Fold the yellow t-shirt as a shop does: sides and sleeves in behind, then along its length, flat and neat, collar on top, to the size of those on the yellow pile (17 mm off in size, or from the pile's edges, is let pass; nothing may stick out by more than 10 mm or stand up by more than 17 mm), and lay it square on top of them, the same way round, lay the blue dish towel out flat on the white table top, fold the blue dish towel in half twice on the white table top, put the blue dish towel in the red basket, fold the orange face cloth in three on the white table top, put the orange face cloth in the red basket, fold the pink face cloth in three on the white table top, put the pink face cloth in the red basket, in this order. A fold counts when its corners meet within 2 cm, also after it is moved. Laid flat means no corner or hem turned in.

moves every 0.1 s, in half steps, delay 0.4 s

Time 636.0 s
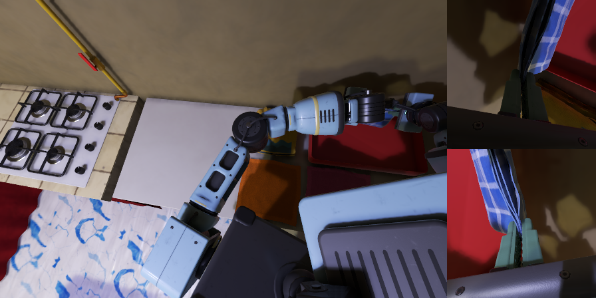C569 R632671345510581557515442580005e636638238 L589671353510582557485558420005e507635311

R504550520 L505548518504500500500
R501540512503500499500e492514507 L502540514504500500500
R500526509503500499500 L500528509
R501512503 L500514504
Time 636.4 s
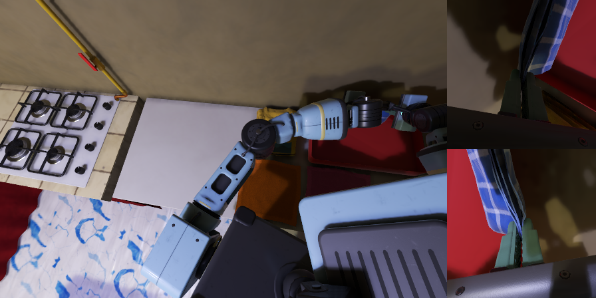C569 R637681352509578562512437577005e633644241 L593681358510578562488563423005e512640308

R500504500
hold
hold
hold
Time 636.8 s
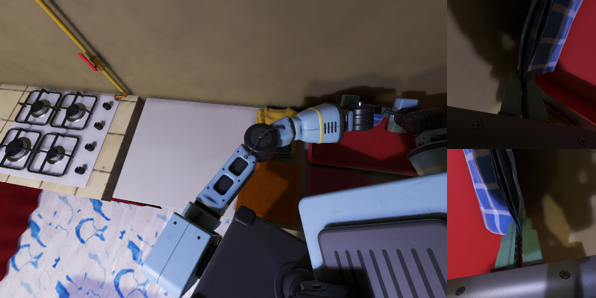C569 R637688355509577563511436576005e631648243 L594688361510577564488564424005e514645307

hold
hold
hold
hold
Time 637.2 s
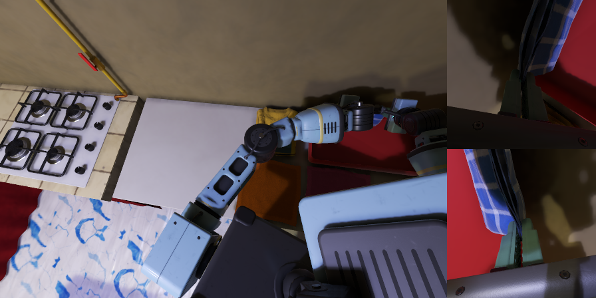C569 R637688354509577563512436576005e631648243 L594688361510577564488564424004e514645307

hold
hold
hold
R500508496 L499508493
R498516490 L497516488
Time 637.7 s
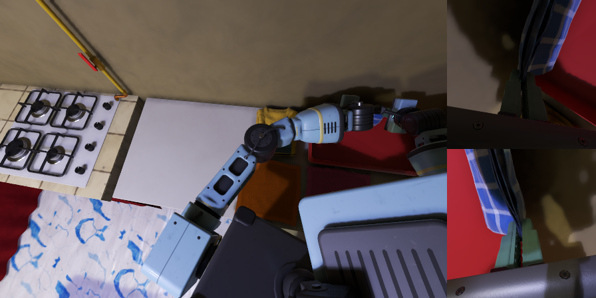C569 R637688354509577563512436576005e631648243 L594688361510577564488564424004e514645307

R497524481 L497524481e491506505
R496528474 L497528477e491506505
R496528470 L496528470498500499500
R494526469 L495528467
R495526467497500501500 L495526467497500501500
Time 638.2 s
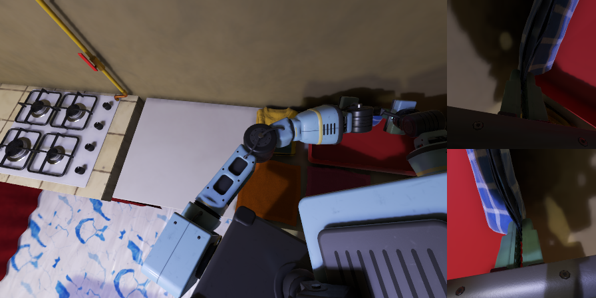C569 R637690353509577563512436576005e632649242 L593690360510577564488564424004e513646307

R497526468 L494526469
R497526468497500501500 L494526469497500501500
R495526467 L495526467
R495526467497500501500 L495526467497500501500
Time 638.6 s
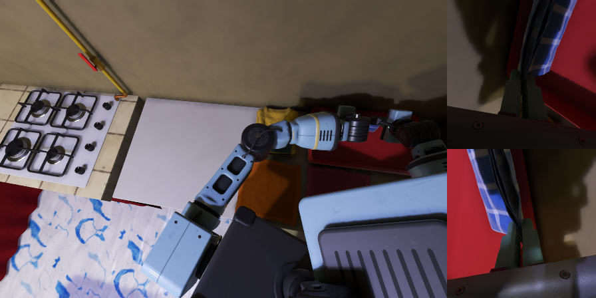C569 R636696347510577563512436576005e637652236 L593696354510577563489564424004e511648309

R494526469496498500500 L495526467497500501500
R496528470 L496528470496498500500
R496528470497500501500 L496528470
R496528470496500500500 L497528468496500500500
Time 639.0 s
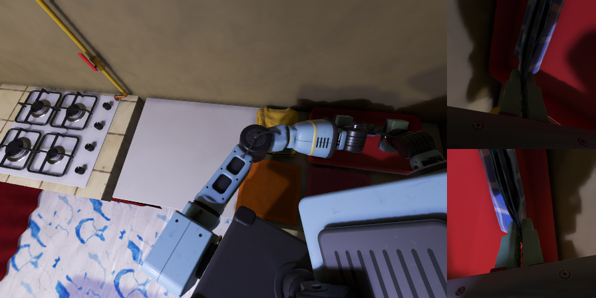C569 R635701341509578562512437577005e641654230 L592701348510578562488563423004e510652309

R494528469496500500500e510502483 L495528467496500500500
R494528469496500500500 L496530470496500500500
R496528470495500502500 L495530472495500502500
R498532471493500501500 L496530470493500501500
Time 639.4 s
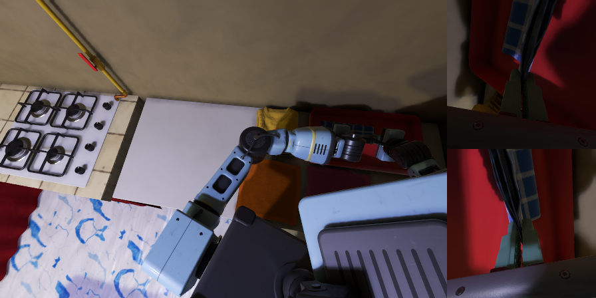C569 R634707334509579560512439578005e644657225 L591707341509580560489561421004e509655309

R495530472494500499500 L496528470494500499500
R495524476496500500500 L495524476496500500500e501508498
R498516484497500501500 L496516485497500501500
R499506493 L499506493
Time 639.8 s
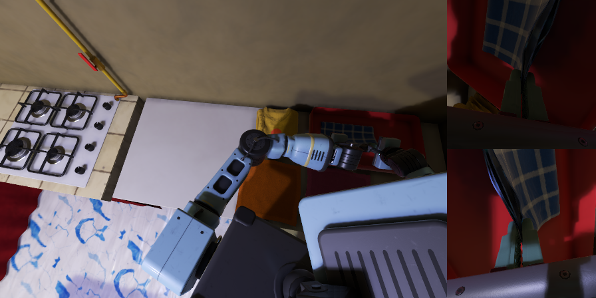C569 R633713328509581558512442580005e646658222 L590713334509581557488558419005e509659308

R499502497
hold
hold
R500500500500500500521 L500500500500500500522
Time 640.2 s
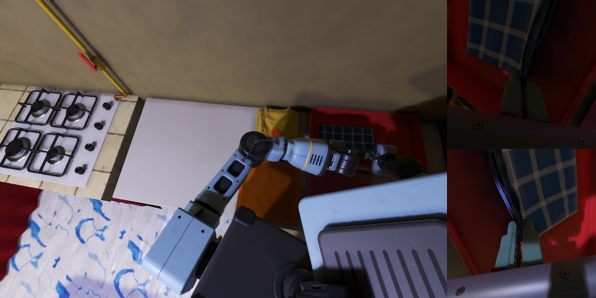C569 R632719322508584554513445583005e647660219 L589719328508584554488555417005e509661308

hold
hold
hold
hold
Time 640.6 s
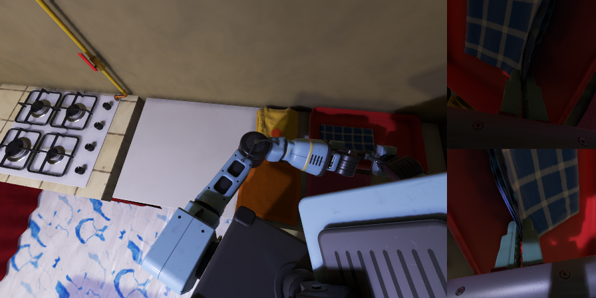C569 R632719322508584554513445583005e647660219 L589719328508584554488555417005e509661308

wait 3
R500494496498500499500 L501494494
R499486487497500501500 L499488487497500501500
R496478479496500500500 L496480479496500500500
R496474474496500500500 L496474474494500499500
R495472476495500502500 L495470476493500501500
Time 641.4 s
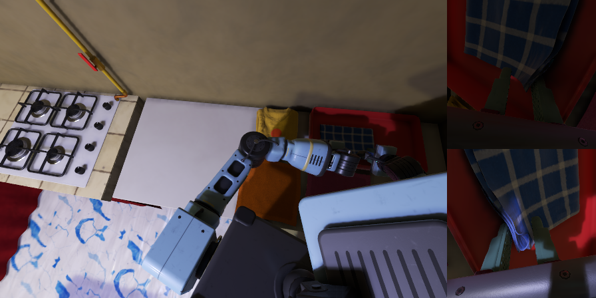C569 R632719321508584554513446583026e647660219 L589719328508584554488555417027e509661308

R498470479493500501500 L496470479495500502500
R499466482493500501500 L497468481495500502500
R498464484493500501500 L498466486493500501500
R499464487493500501500 L499464488493500501500
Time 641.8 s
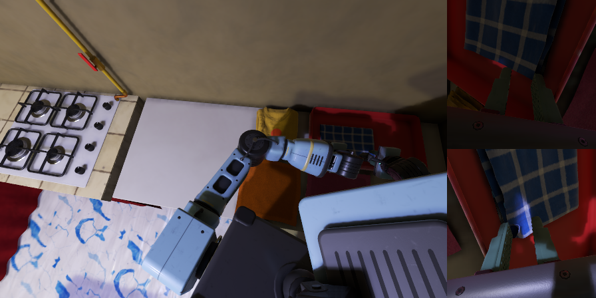C569 R631714317508585551513448584026e649658216 L588714323508586551488552415027e508659309

R498464490494500499500 L499464488493500501500
R500464491494500499500 L500464491
R500464491495500502500e502474501 L499462493496500500500e500476504
R499464493495500502500 L499462493493500501500e503472503
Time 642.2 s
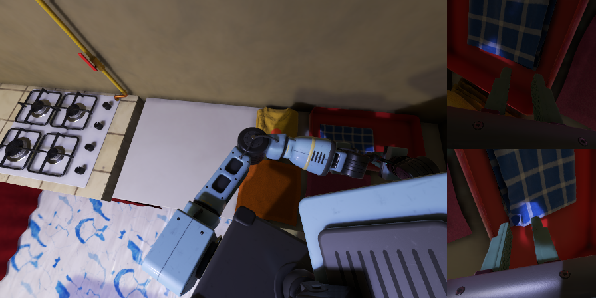C569 R631707313507588547513452587026e650654214 L587707320507588547487548413027e508656309

R499464493494500499500 L499464493493500501500e501478503
R500470496496500500500 L501472494
R499480497497500501500 L499480497497500501500
R501492498497500501500 L499490497
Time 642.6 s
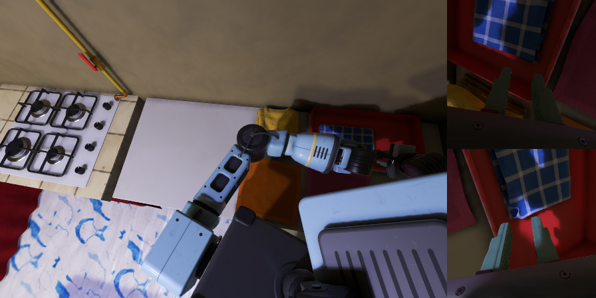C569 R631699311506590543514456589026e651649214 L587699318507590543486544411027e508652310

hold
R500500500
hold
B499500500
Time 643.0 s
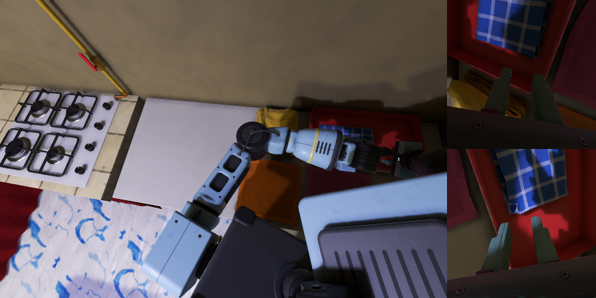C569 R630694310506591541514459590026e651646215 L587693316506591540486541410027e508649310

B493498500
L500500500 B482495500
B470491500
B458487500
B449484501
B443482501
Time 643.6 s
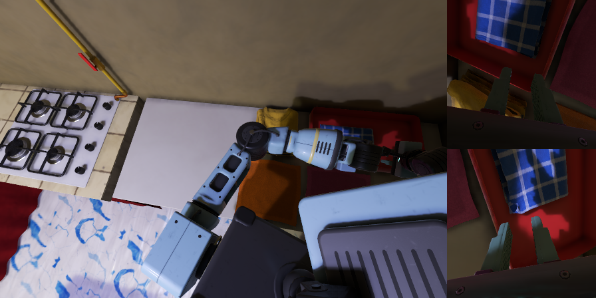C569 R630694310506591540514460590026e651646214 L587694316506591540486541410027e508649309

B440482500
B440482500
B443483500
B449485501
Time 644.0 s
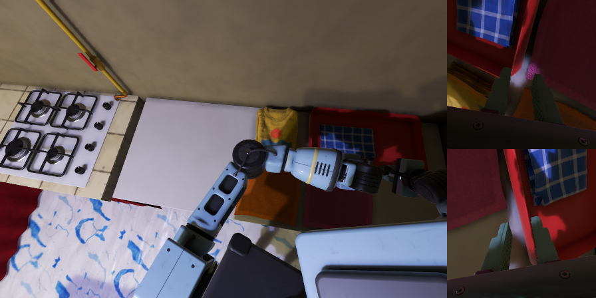C569 R627694292506591540514460590026e647646197 L583694299506591540486541410027e505649292

B457487500
B468490500
B481494500
B493498502
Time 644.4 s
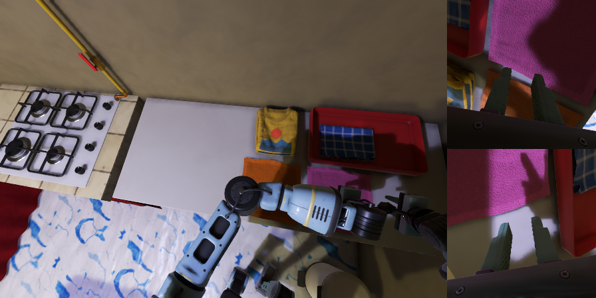C569 R622693269506591540513459590026e642646171 L578693275506591540486541410027e499649266

B500500511
B501501526
B500500543
B500500556
